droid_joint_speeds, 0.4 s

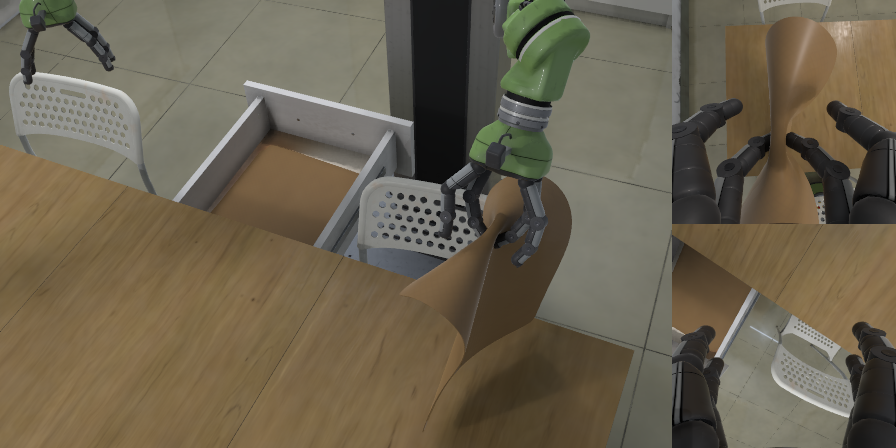R joints 37 23 65 24 134 141 147, 539 -492 1039, 12 9 -99, 57 -82 0, 126, tips 18 -74 147, 18 74 147, -18 74 147, -18 -74 147. L joints 20 34 49 41 52 -115 108, 722 369 1126, 53 -5 -85, -8 -100 1, 80, tips 18 49 147, 18 -48 147, -18 -9 147, -18 8 146. Torso joints 744. Camera 1365 556 1904, -57 -36 -74, -44 89 -9

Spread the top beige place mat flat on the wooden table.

[0.00, 0.00, 0.00, 0.00, 0.00, 0.00, 0.00, 0.00, 0.000, 0.000, 0.000, 0.000, 0.000, 0.000, 0.000, 0.000, 0.000, 0.000, 0.000, 0.000, 0.37, 0.56, -0.50, -0.40, -0.07, 0.32, -0.42, 0.36, 0.000, 0.000, 0.000, 0.000, 0.000, 0.000, 0.000, 0.000, 0.000, 0.000, 0.000, 0.000, 0.000]
